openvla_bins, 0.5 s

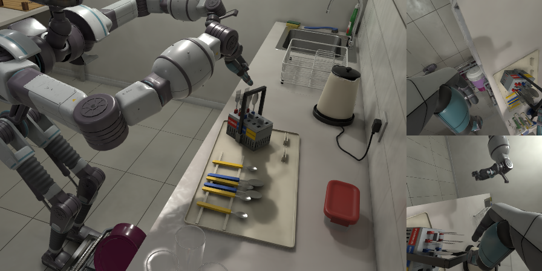R 161 -208 1308, 60 64 49, -7 -56 82, 11, tips 21 36 153, 23 80 155, 8 54 93. L 36 -377 1567, -17 54 -83, 6 -83 -55, 29, tips 22 -34 153, 30 -82 155, 6 -83 154. Base. Camera 1699, 7 -83 -56

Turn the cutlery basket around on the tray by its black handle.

139 130 119 133 68 87 24 128 128 128 128 128 128 128 128 128 128 128 128 128 128 128 62 128 128 128 128 128 128 128 128 128 128 128 128
